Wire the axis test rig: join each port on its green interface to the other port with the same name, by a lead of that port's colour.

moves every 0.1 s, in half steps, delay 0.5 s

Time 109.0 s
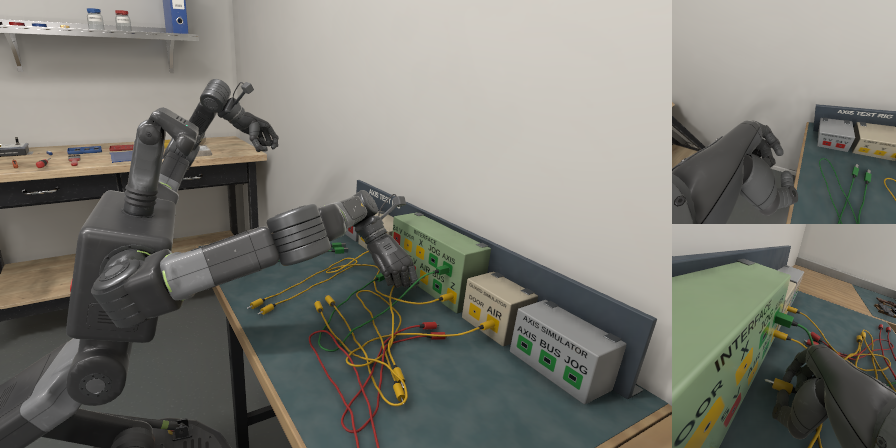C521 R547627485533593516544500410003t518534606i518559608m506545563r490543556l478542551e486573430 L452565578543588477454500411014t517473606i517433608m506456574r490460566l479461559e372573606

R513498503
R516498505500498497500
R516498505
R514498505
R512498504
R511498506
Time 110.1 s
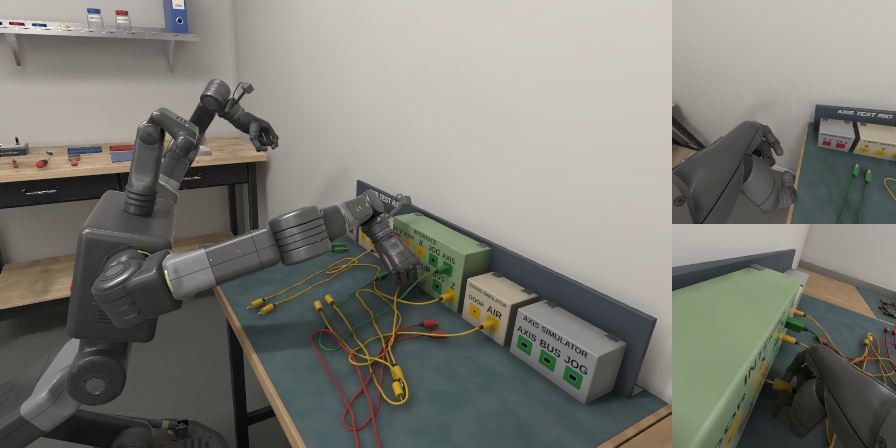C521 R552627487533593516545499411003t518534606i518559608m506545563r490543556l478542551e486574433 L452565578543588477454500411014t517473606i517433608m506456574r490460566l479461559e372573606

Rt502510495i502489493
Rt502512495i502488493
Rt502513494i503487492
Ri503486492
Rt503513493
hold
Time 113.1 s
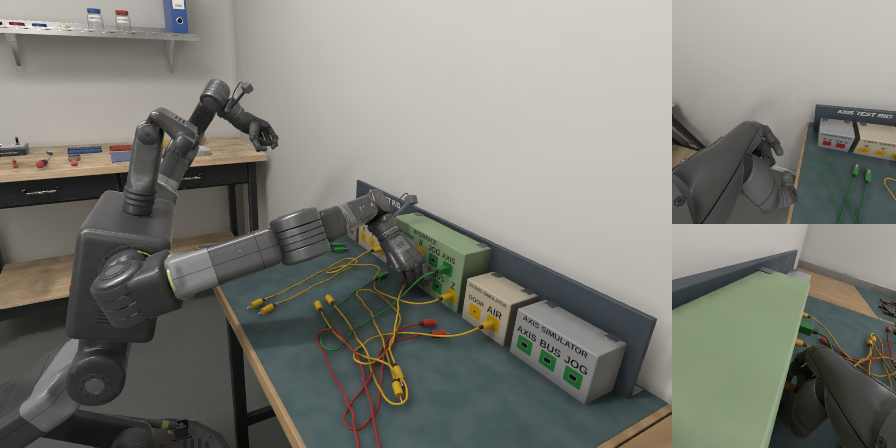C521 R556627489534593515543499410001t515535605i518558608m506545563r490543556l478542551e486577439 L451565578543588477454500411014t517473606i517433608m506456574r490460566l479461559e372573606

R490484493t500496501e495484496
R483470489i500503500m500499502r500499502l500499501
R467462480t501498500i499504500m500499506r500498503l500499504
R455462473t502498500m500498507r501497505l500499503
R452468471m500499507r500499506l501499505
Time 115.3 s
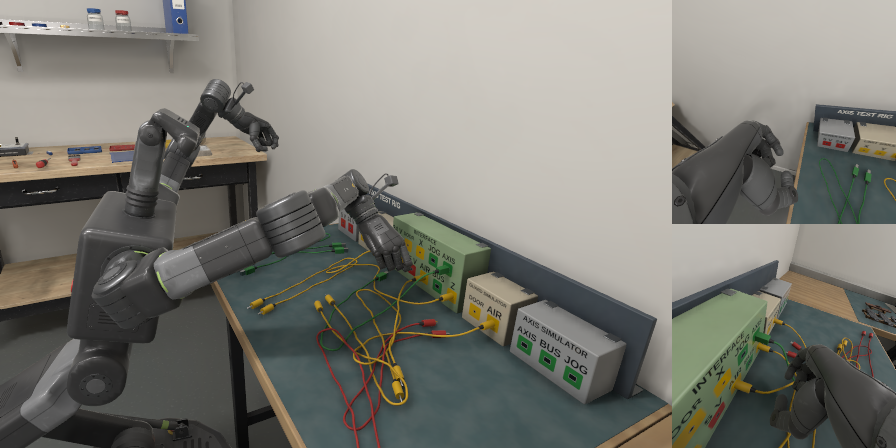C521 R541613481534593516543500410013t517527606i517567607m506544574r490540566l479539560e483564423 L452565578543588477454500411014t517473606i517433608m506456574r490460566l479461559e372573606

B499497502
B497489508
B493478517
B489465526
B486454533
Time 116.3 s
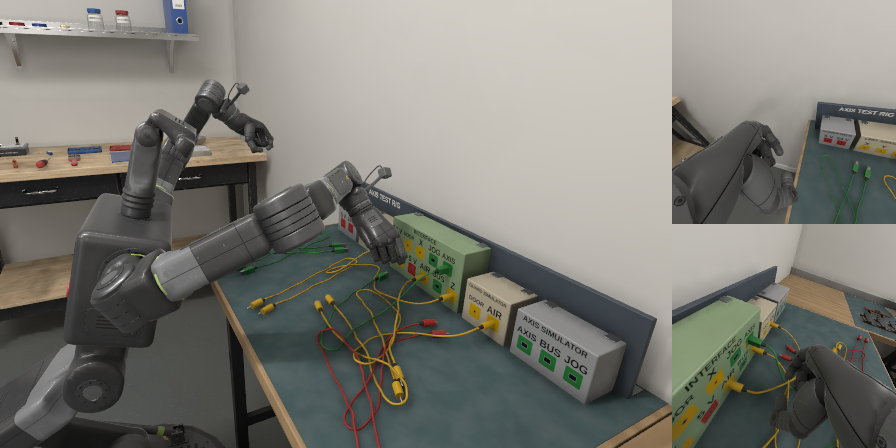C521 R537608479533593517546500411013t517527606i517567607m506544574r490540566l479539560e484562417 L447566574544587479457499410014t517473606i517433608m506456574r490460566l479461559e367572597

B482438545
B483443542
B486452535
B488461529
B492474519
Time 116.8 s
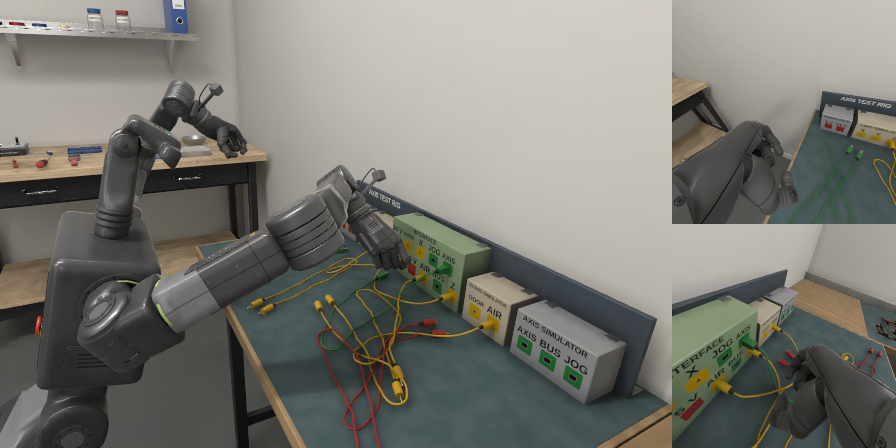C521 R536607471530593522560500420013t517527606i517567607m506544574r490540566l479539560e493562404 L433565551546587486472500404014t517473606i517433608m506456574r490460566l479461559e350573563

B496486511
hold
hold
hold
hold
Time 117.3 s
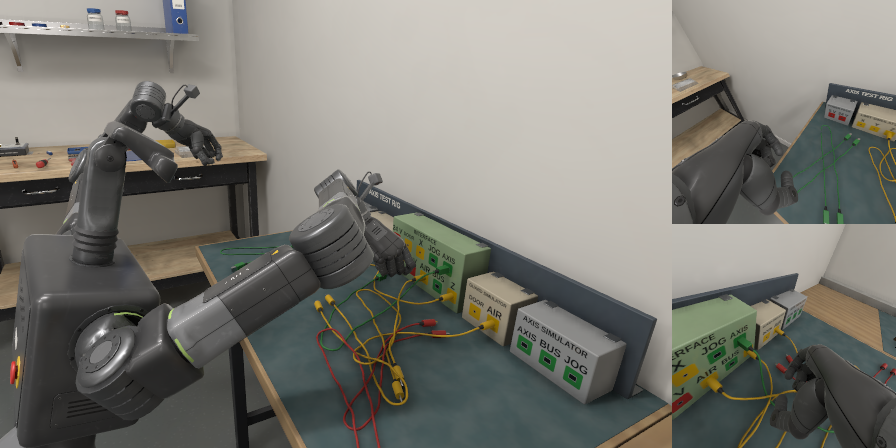C521 R536608465526593526570500429013t517527606i517567607m506544574r490540566l479539560e502562393 L423565529548588493485500401014t517473606i517433608m506456574r490460566l479461559e339573531

hold
hold
hold
hold
Rt500500501i500500501
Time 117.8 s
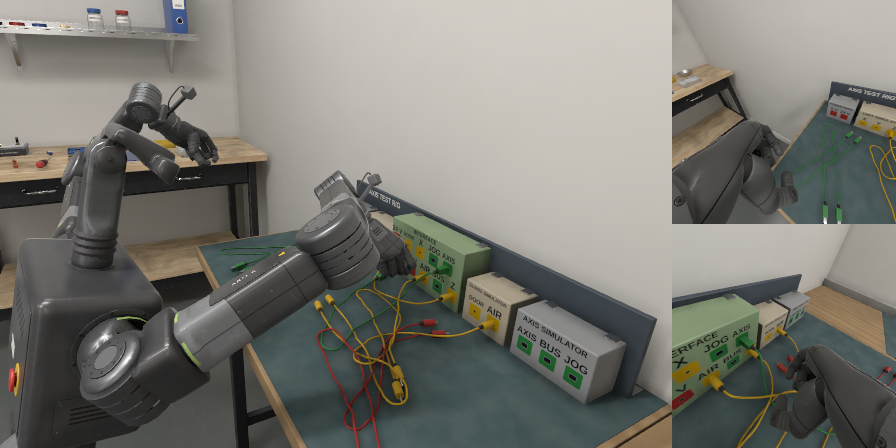C521 R536608466526593526572500430013t517527606i517567607m506544574r490540566l479539560e504562392 L421566528548588493487499401014t517473606i517433608m506456574r490460566l479461559e337573526

Rt501497504i499504506
Rt501487514i498515515
Rt500473518i498529516
Rt498467512i499531508
Rt498475503
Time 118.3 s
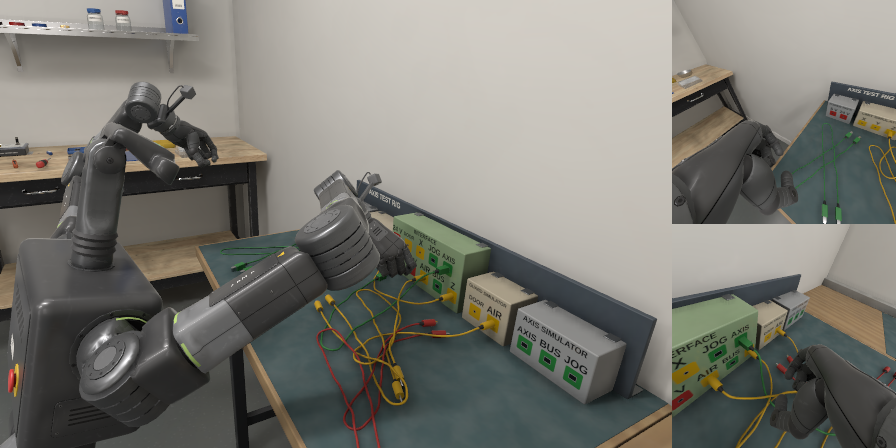C521 R536608465526593527572500430013t517527606i517567607m506544574r490540566l479539560e504562392 L421565528548588494487500401014t517473606i517433608m506456574r490460566l479461559e337573526

Rt498488498i501509498
Rt499495498
Rt499498499i500501500
hold
hold
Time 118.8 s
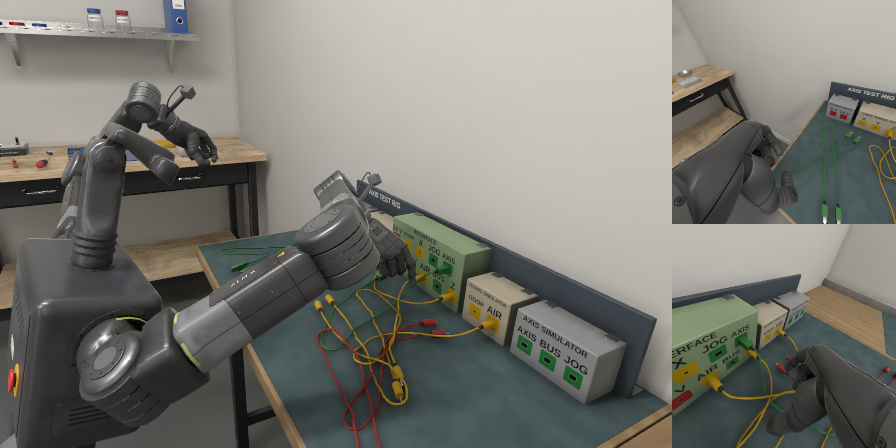C521 R536608465526593527572500430054t517501625i515597625m506544574r490540566l479539560e504562392 L421565528548588494487500401014t517473606i517433608m506456574r490460566l479461559e337573526

R497498500t500502501
R489502521502500497500t500512502i500494502
R476510547506502492500t500517502i500489502
R463522578511502483500i500488501
R454530596514504478500t500509500i500489500e464520589
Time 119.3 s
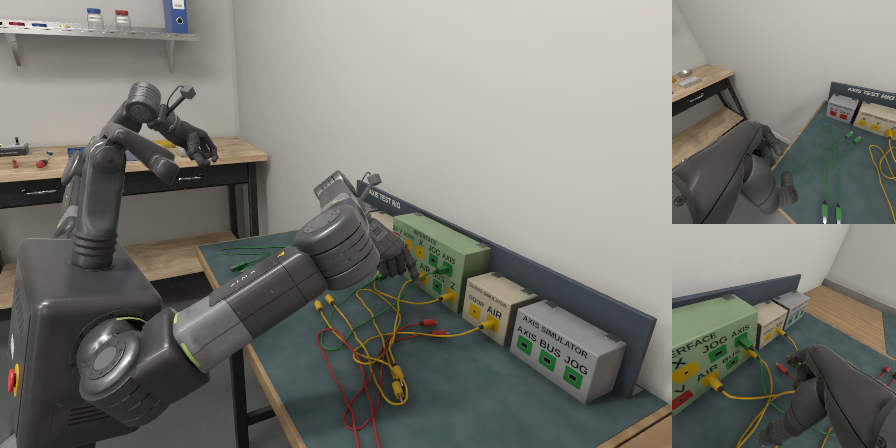C521 R536608465526593527572500430072t515488623i515606623m506544574r490540566l479539560e504562392 L421565528548588494487500401014t517473606i517433608m506456574r490460566l479461559e337573526

R453538597516504477500t500509499i500490499e458524594
R461538583513504480500t500511500i500489500e459528582
R471536561509502485500t500511500i500488500
R481528541t500510500i500488500
R490516523502500497500t500509500i500488500
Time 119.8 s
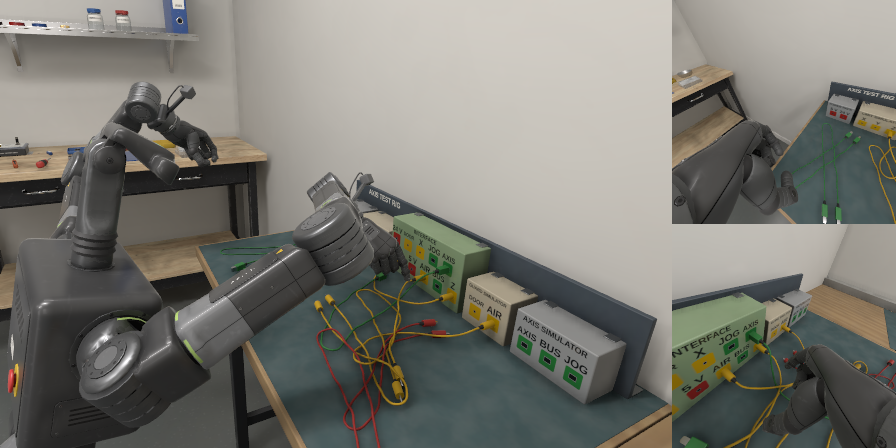C521 R534609471529591528571499430053t515502625i515596626m506544574r490540566l479539560e502563399 L421565527548588494487500401014t517473606i517433608m506456574r490460566l479461559e337573526

Rt500508500i500493500
Rt500503500i500495500
Ri500499500
Rt501508498i501490498m500500499r500500499l500500499
Rt500502500i500498500m500500501r500500501l500501500
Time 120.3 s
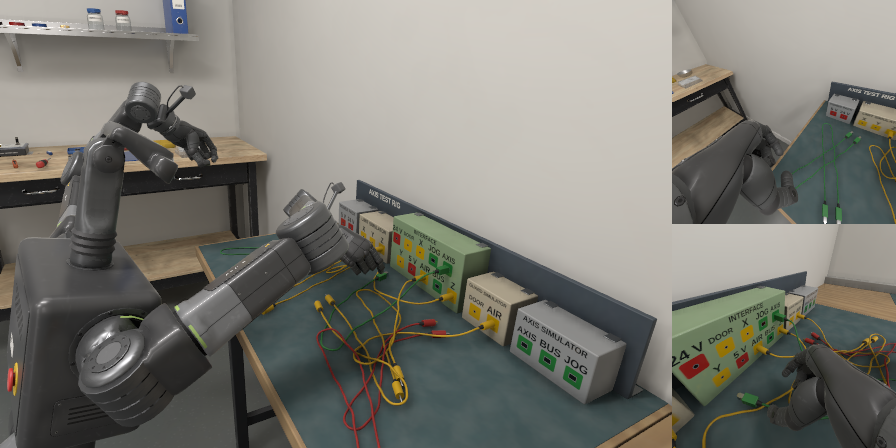C521 R525619493544582536569495427027t515518625i515577625m506544574r490540566l479539560e493570417 L421565528548588494487500401014t517473606i517433608m506456574r490460566l479461559e337572526

Rt501508498i501493498m500500499r500500499l500500499
Rt499498501i499503501m500500501r500500501l501500500
hold
hold
hold
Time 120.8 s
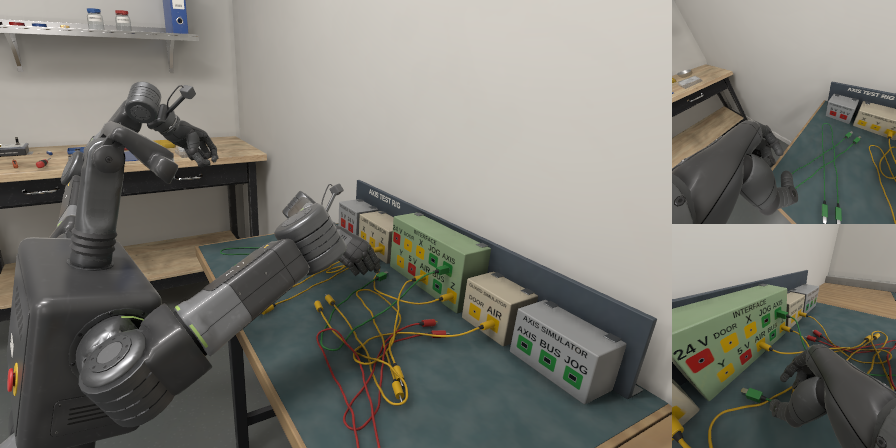C521 R524619494545582536569495427017t515525625i515569625m507544574r490540566l479539560e493570419 L421565528548588494487500401014t517473606i517433608m506456574r490460566l479461559e337572526

R515506514
R530516530e494544531
R537532541e496570538
R535542537e498580536
R523544523501500498500e499566524
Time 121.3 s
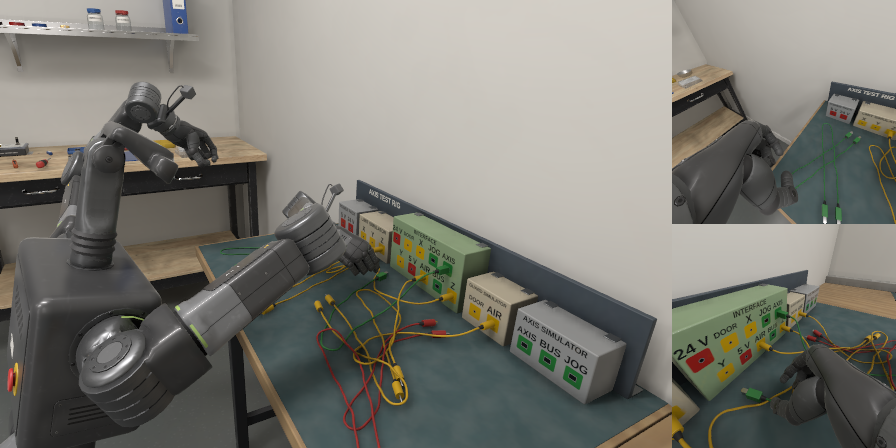C521 R524619494545582536569495427013t515527625i515567626m507543574r490540566l479539559e493570419 L421565528548588494487500401014t517473606i517433608m506456574r490460566l479461559e337572526

R512534507e503550512
R501520498
hold
hold
Rt498504500i500496500
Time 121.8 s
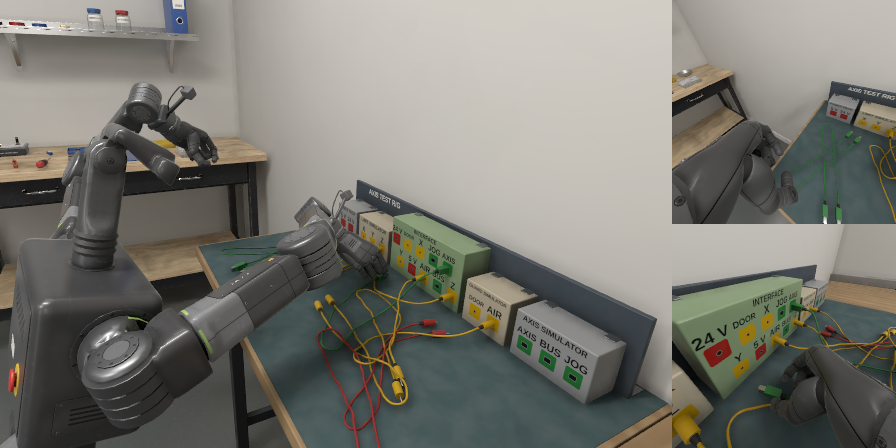C521 R530625502544582536569495427013t515527625i515567626m507543574r490540566l479539559e492581425 L421566528548588493487500401014t517473606i517433608m506456574r490460566l479461559e338573526

Rt499506500i501494500
Rt499506500i501494500
Rt498507499i500494500
Rt498507499i500494500
Rt498507499i500499499
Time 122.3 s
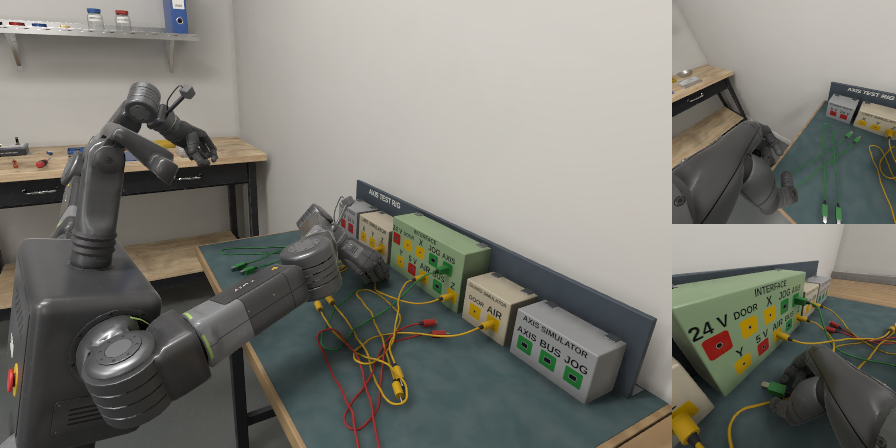C521 R532629503545582536568495427013t516527625i515567626m507543574r490540566l479539559e493587426 L421565527548588494487500401014t517473606i517433608m506456574r490460566l479461559e338573526

Rt499509497i502491497r500500499
Rt500524491i504476490m500500497r500500497l500500498
Rt502536483i507464482
Rt503539480i505461478m500500497r500500497l500500497
Rm500500497r500500497
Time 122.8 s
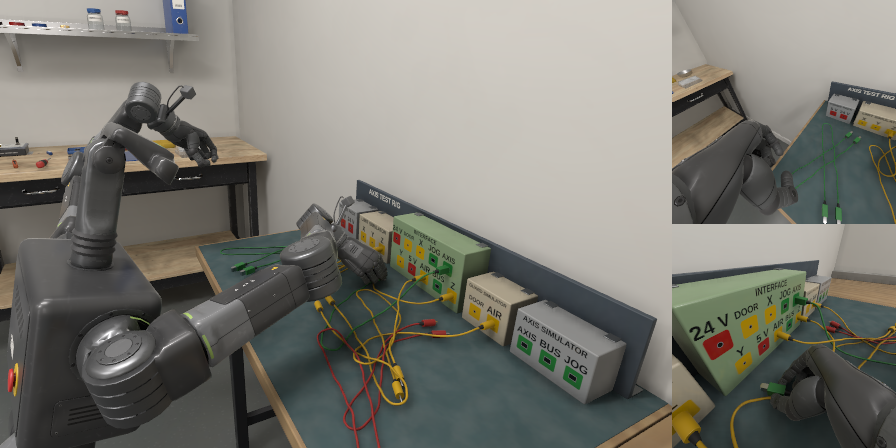C521 R532630503545581537569495427004t517532625i515560626m507543574r490540566l479539559e493588426 L421565528548588494487500401014t517473606i517433608m506456574r490460566l479461559e338573526

Rm500500497r500500497l501501497
Rt503539479m500500497r500500497
Ri507462477m500500497r500500497l500501498
hold
Rm500500497r500501497l500500498
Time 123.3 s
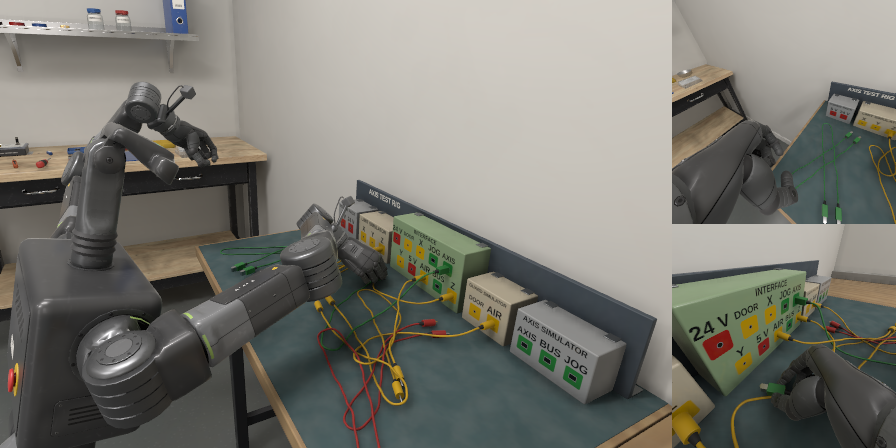C521 R532630503545581537568495427001t517534625i517557626m507544571r490540563l479539557e493588426 L421565528548588494487500401014t517473606i517433608m506456574r490460566l479461559e338573526

R496490495 L504498495
R493472492m500500497l500501498 L513500493500502500500
R493448480502502501500t503536482i507464480m500501498r499501499 L523502490
R499426456503504502500t502529488i505471486m500501498r499501499l500501499 L531504486500504500500
R512430426506504505500t501521492i504478491m500501498r499501498l500501499 L538506484500506500500
R531450398507506508500t501520493i504479492r500501499 L545508481501508498500
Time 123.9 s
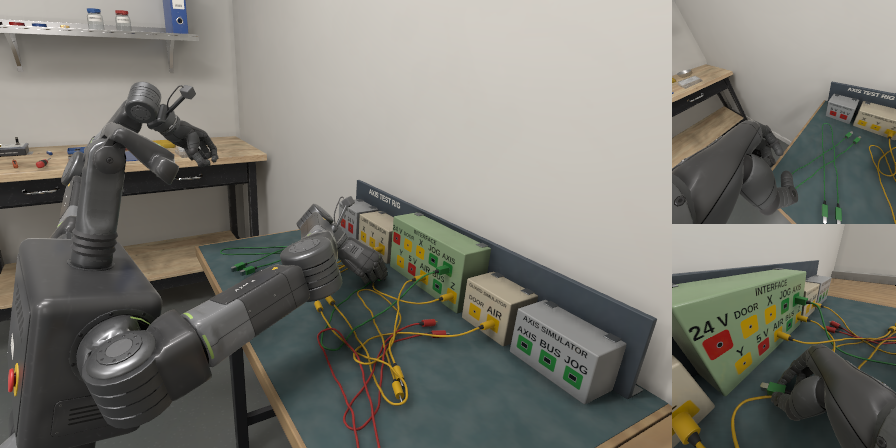C521 R532630503545581537568495427001t517535624i516558626m507544566r491540558l479540553e493588426 L421565528548588494487500401014t517473606i517433608m506456574r490460566l479461559e338573526

R547476380508508509500t502524491i505476490r500502499 L552508482501510498500
R556492374508508509500t502528489i504472487 L557510481501512498500
R556498374511508509500t506531486i500469484m500500501r500501500e556500379 L560510481500512500500
R558500373510510510500t508535483i507466482 L561512479498514499500
R555500373511512511500t508539480i508463479 L563512478500516497500
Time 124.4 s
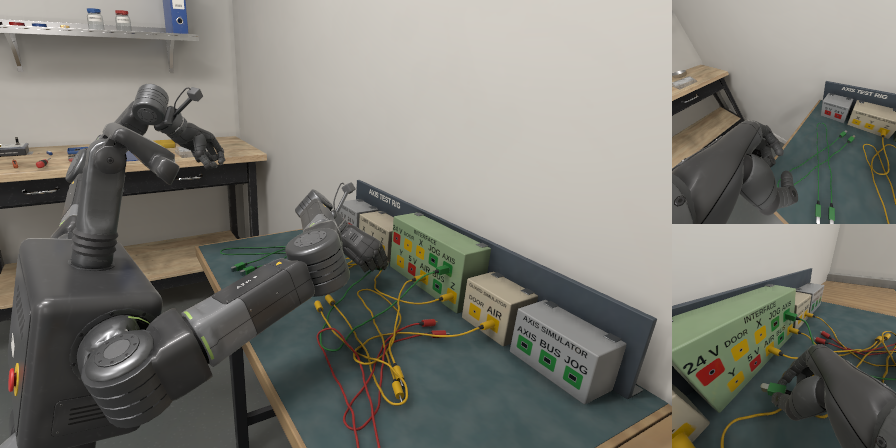C521 R531620498545582537567496426002t516534625i516558626m507545563r490542556l478541551e497581419 L426566526548588492485499401014t517473606i517433608m506456574r490460566l479461559e341571527

R556502374511512511500t507540479i508462478e527516377 L563512478500516497500e536490502
R555502376513510510500t505534484i507468483m500500499e517518377 L563512480501516498500
R558498373513510510500t505533485e507516376 L563510480501516498500
R556498374514510508500t506537482i507465481e498518382 L561512479500518497500
R558500373512512507500t507540479i508462478 L564514479500518497500
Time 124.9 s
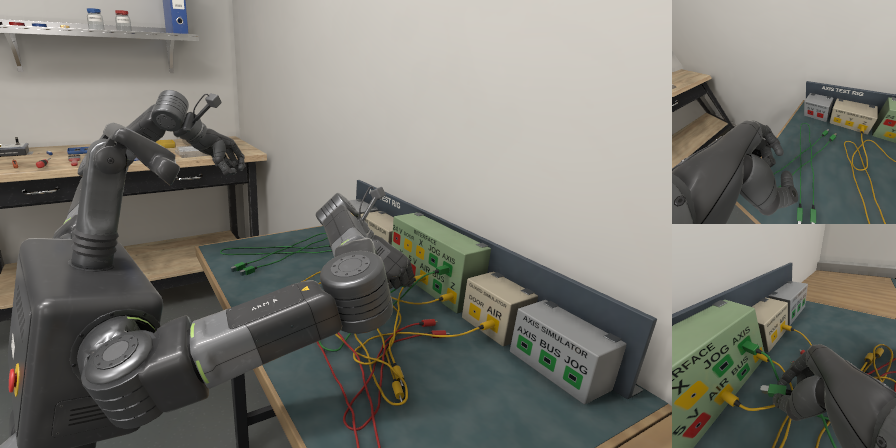C521 R544615467541581541562508422002t515534625i516557626m507545562r490543555l478542550e512580389 L441569521547587488475500403014t517473606i517433608m506456574r490460566l479461559e349568528

R554500378512510507500t506537481i508464480m500500501 L563512480500518497500
R555502376511510509500t505530487i506471486m500501500 L563514480498518499500
R552500383510508507500t504522492i504479491r500501499l500500499 L562512482498516499500
R546498394506506505500t503520493i504480492 L560510481500516497500
R538498408506506502500m500499500l501500500 L560512481501516498500
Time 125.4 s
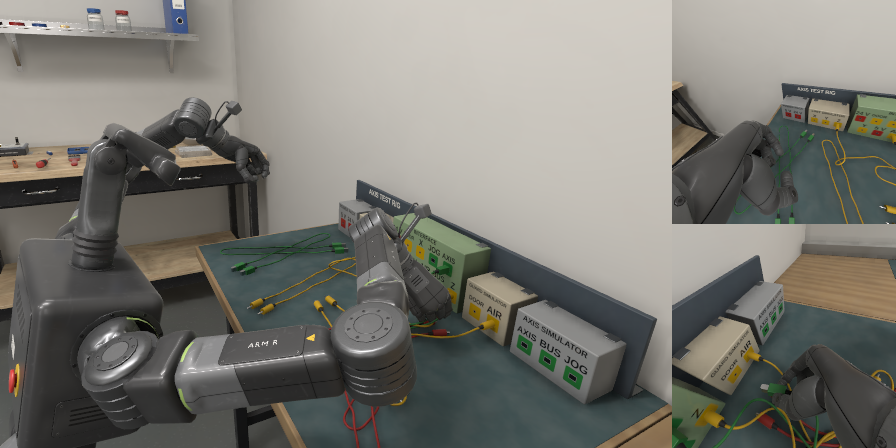C521 R558616436538580547554522419002t515534625i516558626m507545562r490543555l478542550e516584358 L457573516546587481462500408014t517473606i517433608m506456574r490460566l479461559e358566529

R530498425504504501500t501521493r500499501l500500501 L559512482500516497500
R525502458515502507500 L559512482500514497500
R520510497535500520500 L555510484500512497500
R515514527554500529500 L552510485498512499500
R513516533563500536500t504521492i498479491l501500500 L545508487498510499500e540498491
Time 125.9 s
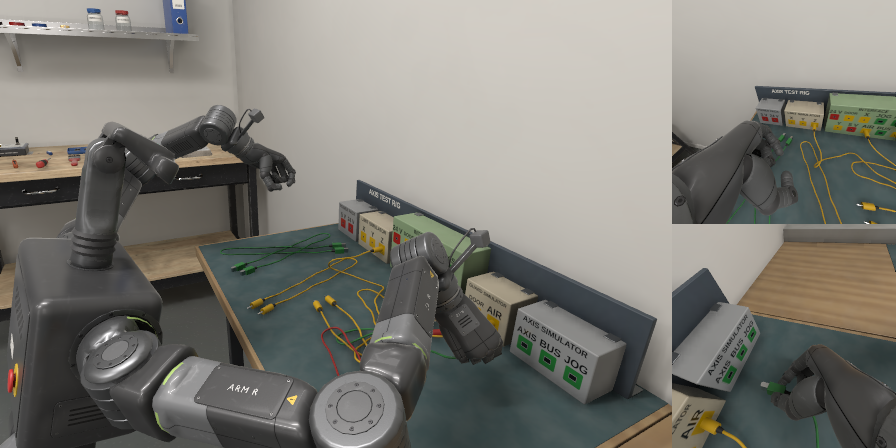C521 R571616407537578551546532417003t518534625i517558626m507546562r490544555l478542550e510590335 L473576511543586473448500414014t517473606i517433608m506456574r490460566l479461559e370566529

R512516530568500537500t506525490i499475488m500500501 L541508486498508499500
R511516529569498538500t507528488i499471486e494518488 L535504487501506498500
R511516531570498537500t507532485i500468483e496516492 L531506489501506498500
R512518534570498537500t506535483i506466482e503524502 L526506492
R513520538560500531500t503538480i508464479e509526512 L521504496
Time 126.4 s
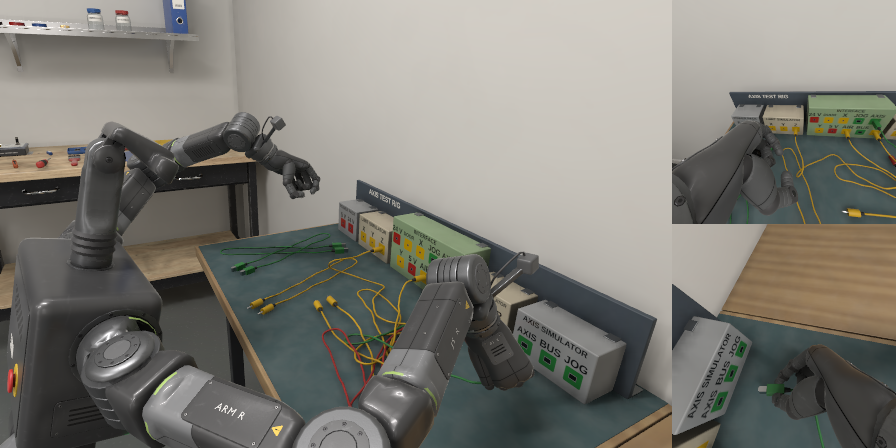C521 R577618401530569566540554426002t516534625i522558626m507545562r490543556l478542551e507594328 L487580507541586468439500421014t517473606i517433608m506456574r490460566l479461559e382567528

R514520541540500521500t501539479i508462477e514522524 L516502495500502500500
R510516533521500511500t499535482i508464480 L511502496
R503506520t497528488i506471486m500501499r499501499
Rt496520493i504478491l500500499
Rt495518493i504480492
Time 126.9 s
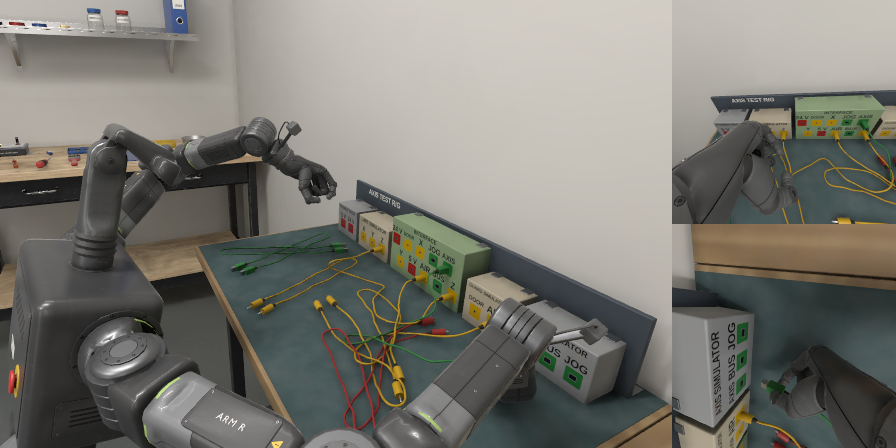C521 R580621408514533593519592465002t521535625i516558626m507545563r490543556l478542551e506599326 L496582504539586466434500425014t517473606i517433608m506456574r490460566l479461559e389567526

R497498500500500500500t495519493
Rm500499500l500500501
Rt501520493i500479491
R497496500
Rt507520493i497479491r500499501
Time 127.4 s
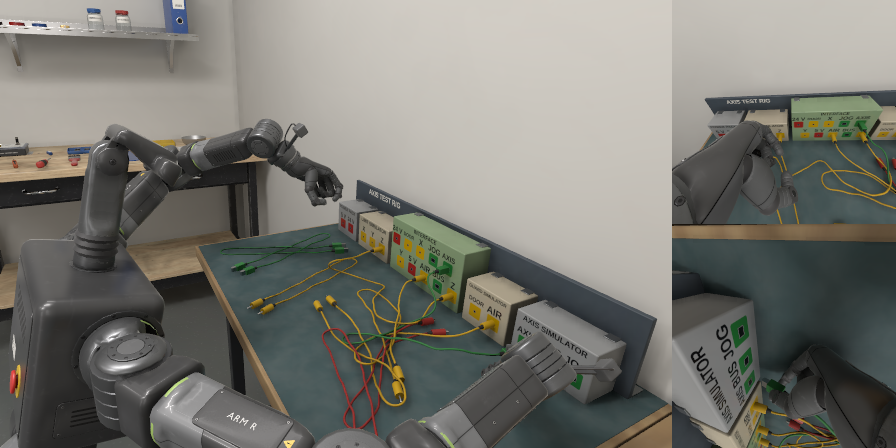C521 R583624416511510599506599490002t522535625i516558626m507546562r490544555l478542550e508602329 L500582503539586466433500425014t517473606i517433608m506456574r490460566l479461559e392567525

Rt509520493i493479490l501500500
Rt511519493i491480490
Rt513519493
Ri499479491
Ri500480492
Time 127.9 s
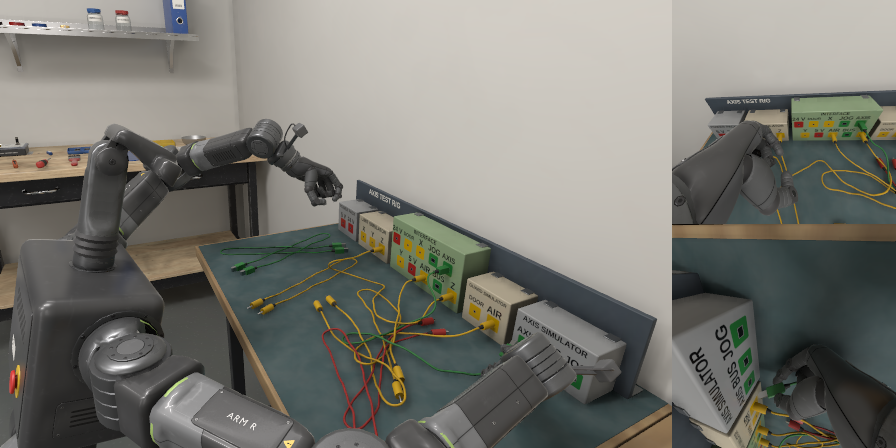C521 R583625416511510599506599490000t512536624i527556626m507545562r489544555l477542551e508602329 L499583503539586466433500425014t517473606i517433608m506456574r490460566l479461559e392567525

Rt502522492
hold
Rt498520493i504481493
R496496502 L496498502
R495494504t497520493
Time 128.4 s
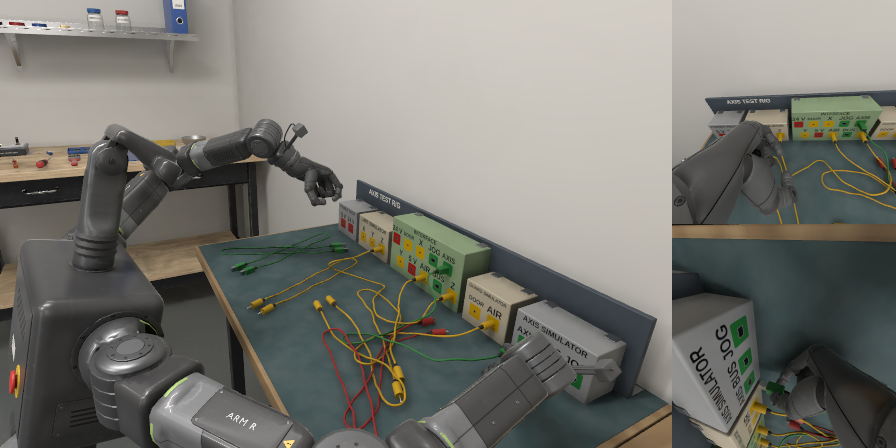C521 R583625416511510599506599490003t521533625i520557626m507545562r490543556l478542551e508602329 L499582503539586466433500425014t517473606i517433608m506456574r490460566l479461559e392567525

Rt497519493i502478491
hold
Ri497476489
Rt507520493i490478490
Rt511519493
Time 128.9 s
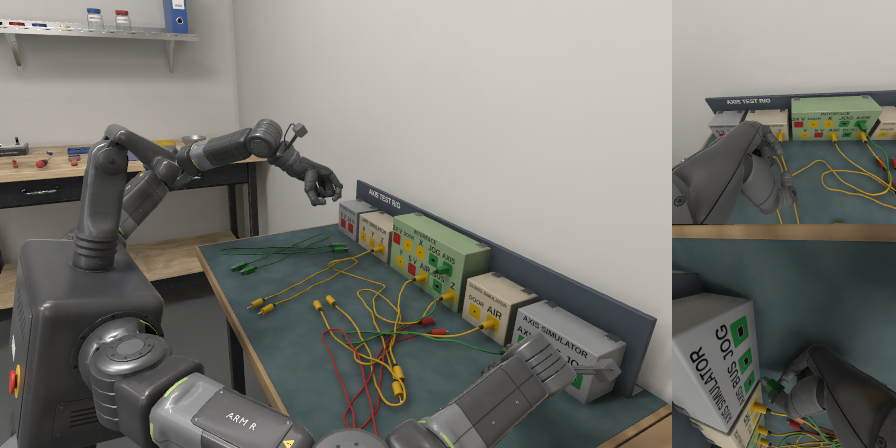C521 R583624416511510599506599490002t523535625i518559627m507545562r490543556l478542551e508602329 L499582503539586466433500425014t517473606i517433608m506456574r490460566l479461559e392567525

Rt511522492i502481492
Rt504523492i503483493
Rt499522492i503483493
Rt497521492i502480492
Rt496519493
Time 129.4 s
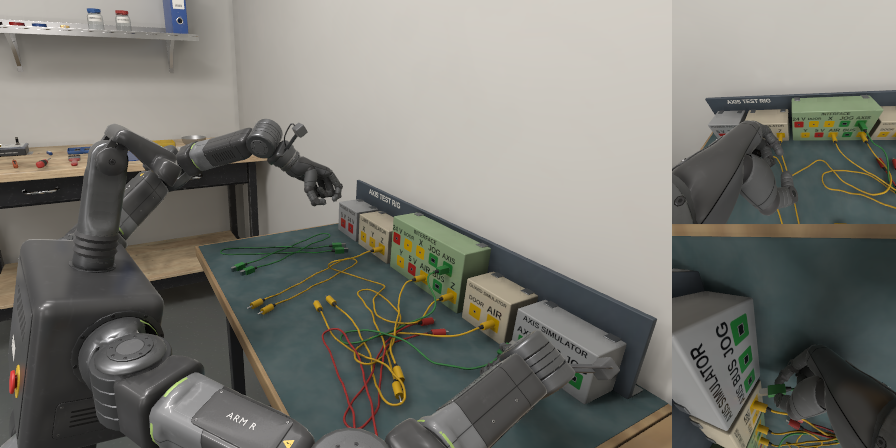C521 R582624416511510599506599490001t513535624i521557627m507545562r490543556l478542551e508602329 L499582503539586466433500425014t517473606i517433608m506456574r490460566l479461559e392567525

hold
hold
hold
Rt497518493i504480492
Rt496516494i503482493
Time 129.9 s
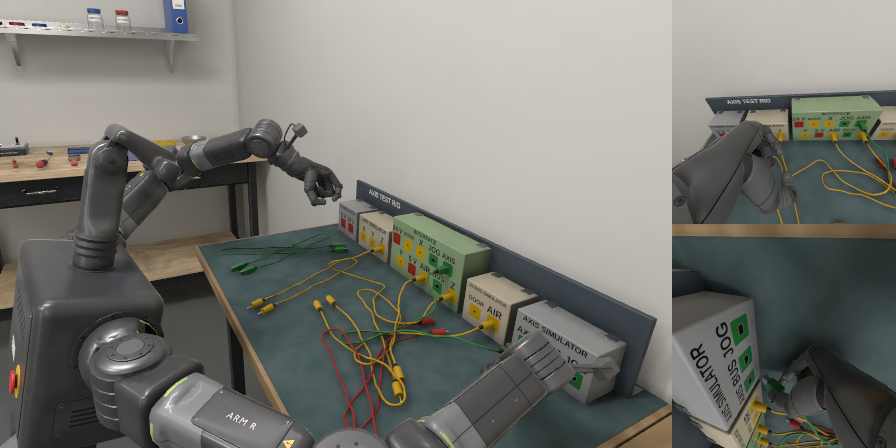C521 R582624416511510599506599490002t524535625i516558626m507545562r490543556l478542551e508602329 L499583503539586466433500425014t517473606i517433608m506456574r490460566l479461559e392567525

Rt496515495i503483494
Rt497515495i501484494
Rt499514496i502485495
hold
Ri502486495
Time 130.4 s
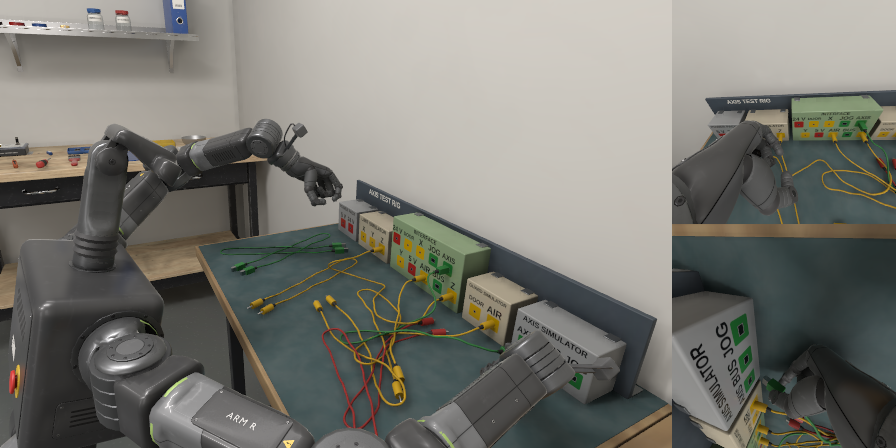C521 R582624416511510599506599490002t522535625i516559626m507545562r490543556l478542551e508602329 L499582503539586466433500425014t517473606i517433608m506456574r490460566l479461559e392567525

Rt500514496
Rt500513496
hold
hold
R506496502503494500500
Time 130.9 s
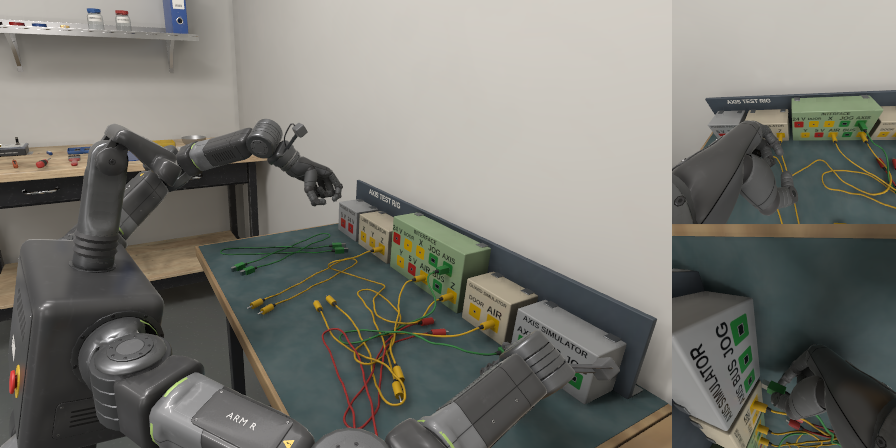C521 R582624416511510599506599490003t518534625i516559626m507545562r490543556l478542551e508602329 L499582503539586466433500425014t517473606i517433608m506456574r490460566l479461559e392567525

R515496507504490501500
R521496509506488499500
R518496509506488499500
R512496507
R508496506
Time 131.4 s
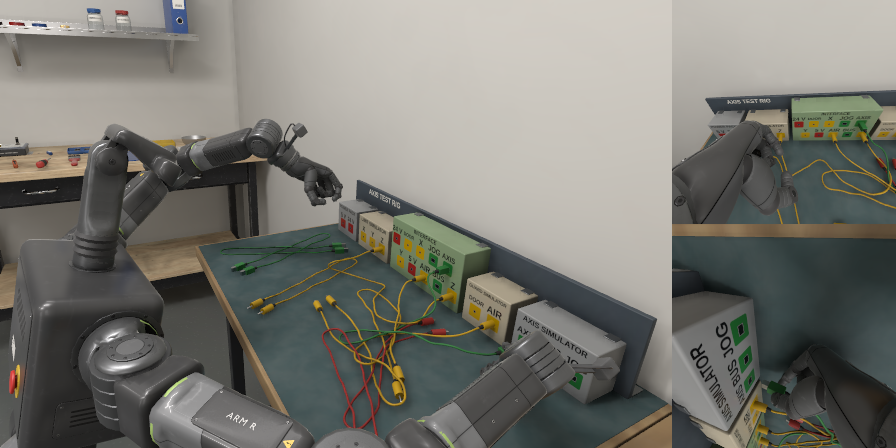C521 R582624416511510599506599490003t517534625i516558626m507545562r490543556l478542551e508602329 L499582503539586466433500425014t517473606i517433608m506456574r490460566l479461559e392567525

R506496505t499515495i502485495m500500501
R508496506t499514495i502486495
hold
hold
Rt501515495i503482494
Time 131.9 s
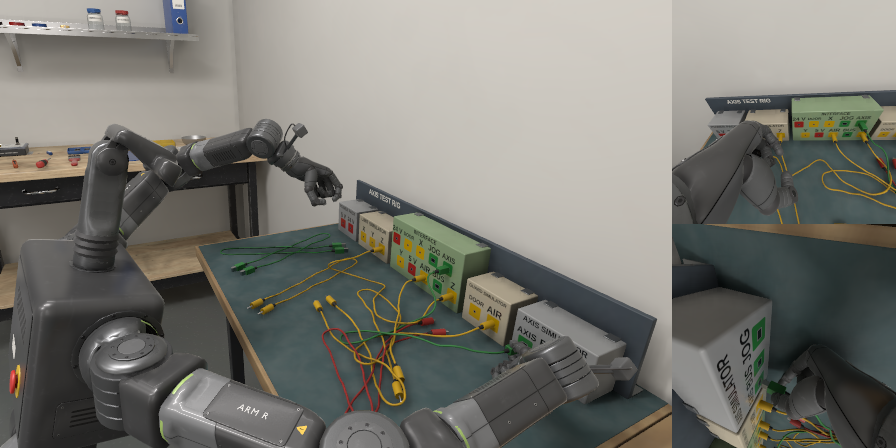C521 R587624418503506600506600494003t517534625i516558626m507545562r490543556l478542551e512603336 L499583503539586466433500425014t517473606i517433608m506456574r490460566l479461559e392567525

Rt501518494i504480492
Rt501519494i504479492
Rt501521492i504477490
Rt501523491i503474488
Rt501525490i504472487
Rt501519493i504479492
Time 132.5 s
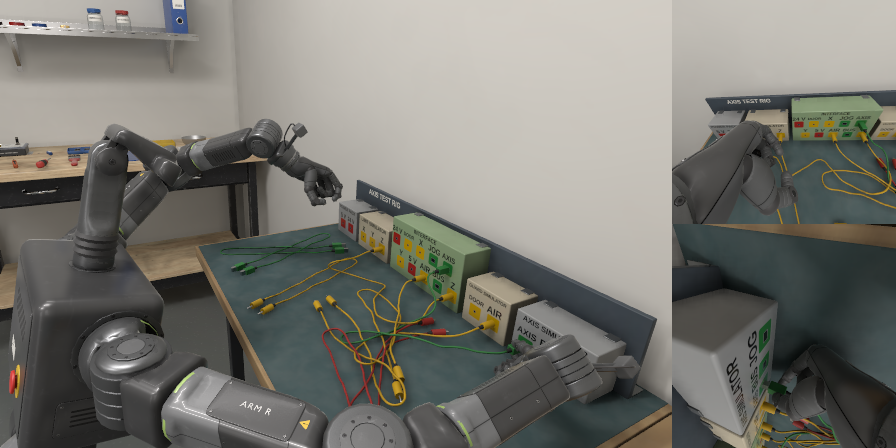C521 R588624418503506600506600494003t516534625i516559626m507545563r490543556l478542551e513603339 L499582503539586466433500425014t517473606i517433608m506456574r490460566l479461559e392567525

Rt501521492i504477491
Rt501523491i503475489
Rt501525490i502471487
R502494501
R503492502i503472487
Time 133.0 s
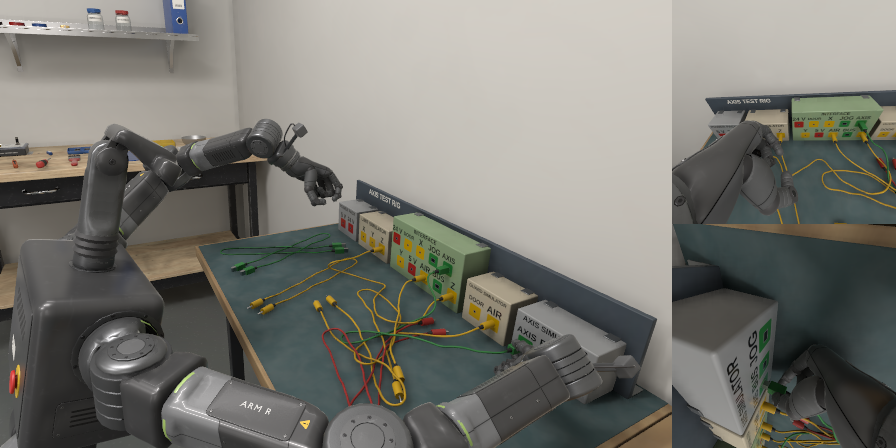C521 R588624419503506600506600494002t516535625i516558626m507545563r490543556l478542551e513603339 L499582503539586466433500425014t517473606i517433608m506456574r490460566l479461559e392567525

R505492504
R505492506
hold
R502494504
hold
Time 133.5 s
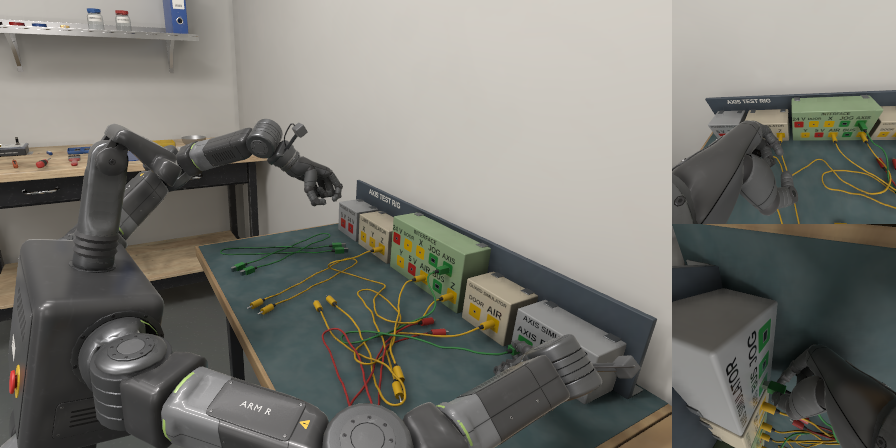C521 R588624418503506600506600493002t517535625i517559627m507545563r490543556l478542551e513603339 L499582503539586466433500425014t517473606i517433608m506456574r490460566l479461559e392567525

hold
hold
hold
hold
hold
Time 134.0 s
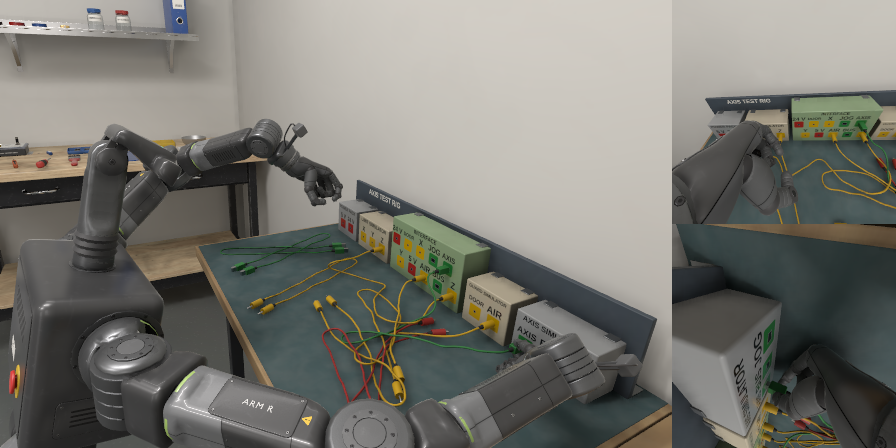C521 R589624419503506600506600494002t516535625i516559626m507545563r490543556l478542551e513602340 L499582503539586466433500425014t517473606i517433608m506456574r490460566l479461559e392567525

R499494502t501513496i502485495
R497494500t500501500i500499500
R496494499t500499500i500501500
Rt500498500i500501500
Ri500501499
R494496501t500497499i500501499
R487498497t500494500i500506499m500498503r500498503l500498503
R478500493498500499500i500506499m500498505r501497504l500499503
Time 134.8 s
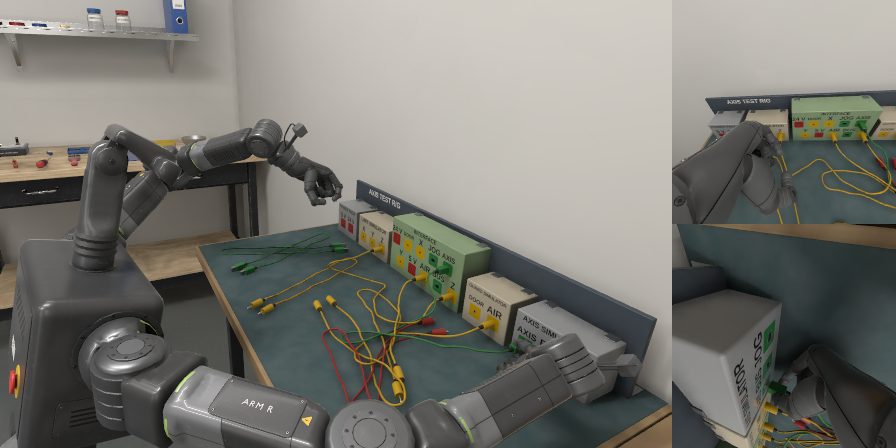C521 R589624419503506600506600494004t516534625i515561627m507545563r490543556l478542551e513602340 L499583503539586466433500425014t517473606i517433608m506456574r490460566l479461559e392567525

R473500489488502493500t499497500i499503499m499499508r500498506l501498506
R473500492471502485500i499501500l501500504
R480496497444504472500m500500504l500500503
R488488503422508460500m500500502r500500502l500500502
R491480508419510455500i500499500m500500502r500500502e510446533
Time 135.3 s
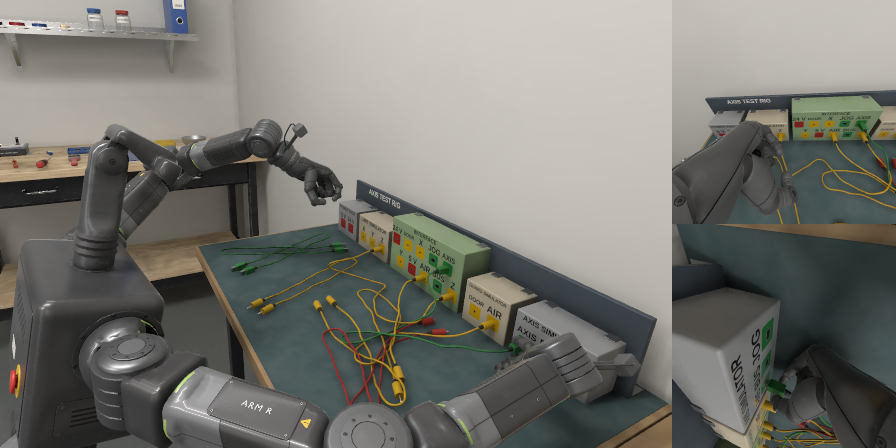C521 R588623419503506600507600494010t516529624i515565626m507544565r490542558l478541552e513603339 L499583503539586466433500425014t517473606i517433608m506456574r490460566l479461559e392567525

R493482510426510458500m500500502r500500502
R493484510434508462500m500501502r500500502l501500501
R493488510434508464500 L497498500
R493490510434508464500
R491492511434508464500t500502500i500496500l500499501e511472567
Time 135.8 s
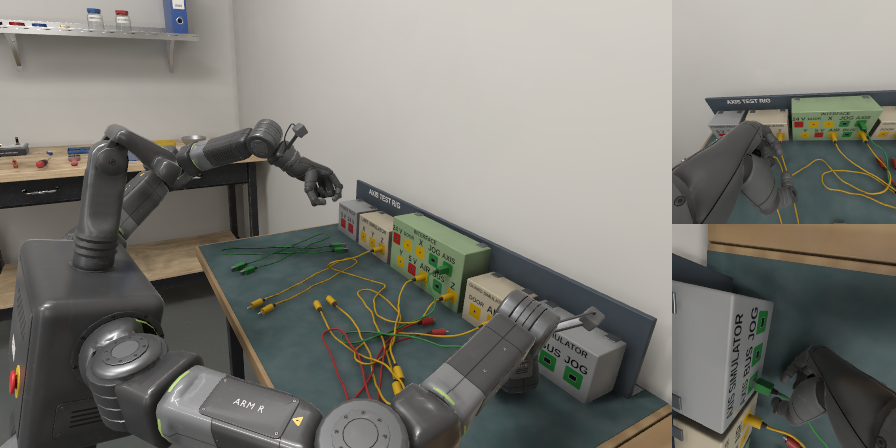C521 R584625417509536593522590463012t515528624i515567626m507543572r490540563l478540557e511598335 L499583503539586466433500425014t517473606i517433608m506456574r490460566l479461559e392568525

R490494513435506463500t500505500i501494500e511472574
R491494511440506466500i501494500e508478572
R494496508461506478500t500504500i501494500
R498496503485504491500t500504500i501494500
Rt500504500i501494500
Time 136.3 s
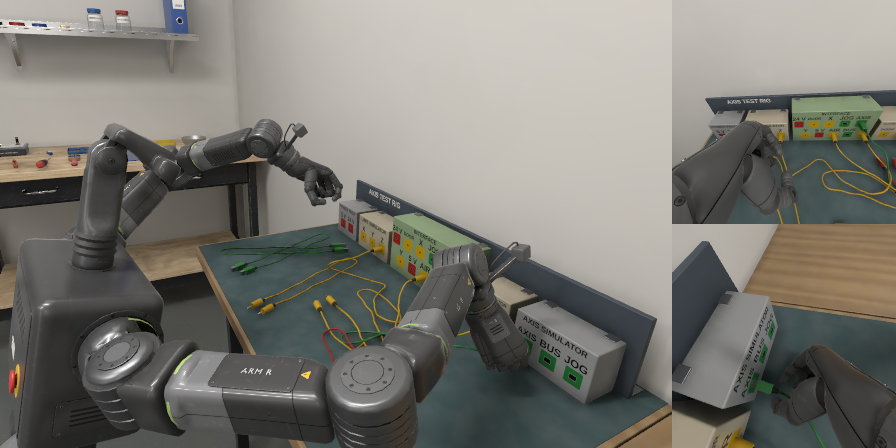C521 R584623418536577553541538417012t515528624i515566626m507544574r490540566l479540559e514588346 L499583503539586466433500425014t517473606i517433608m506456574r490460566l479461559e392567525

R498498499t500504500i501494500
Rt500504500i500495499
R499498502t500505499i500494498
Rt501515495i502484494m500500497r500500498l501501498
Rt503524490i505476489r500500497
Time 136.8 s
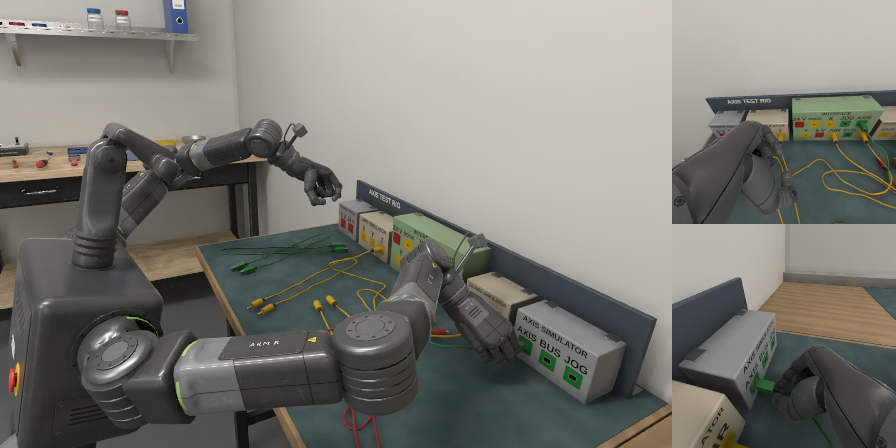C521 R584623419553582524541500409001t515534624i516557626m506544574r490540566l478539560e516584359 L499583503539586466433500425014t517473606i517433608m506456574r490460566l479461559e392567525

Rt503526489i505473487m500500497l501500497
Rt504527488i506472486m500500497r500500497l500500498
Rm500500497r500500497l500500498
R500496500t504528487i506471485m500500497r500500497l501500498
R503496500m500500497r500500497l501501498
R504496501m500500497l500501498
R508498506m500500497r500501497l500500498
